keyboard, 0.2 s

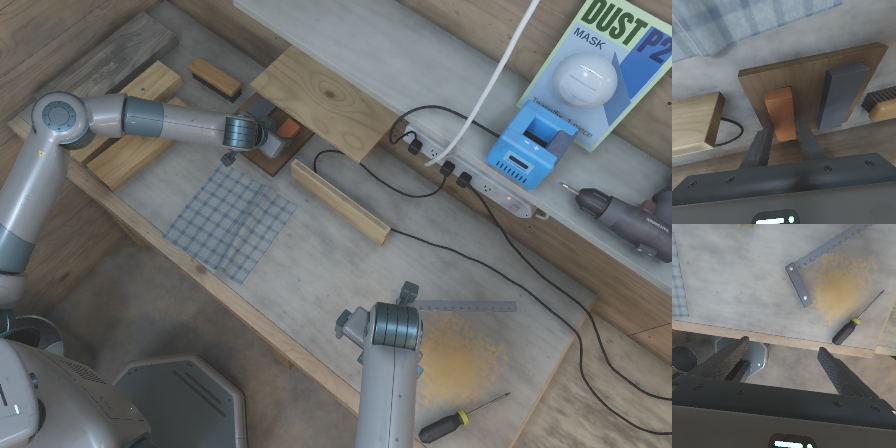R 120 962 133, 0 100 0, 79 0 -61, 128. L -86 1140 725, 29 82 50, -79 -9 61, 39. Base. Camera 1193, 5 92 38, 100 -6 0

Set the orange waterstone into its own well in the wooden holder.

L> a1 f5 w2 k2 l1 x10
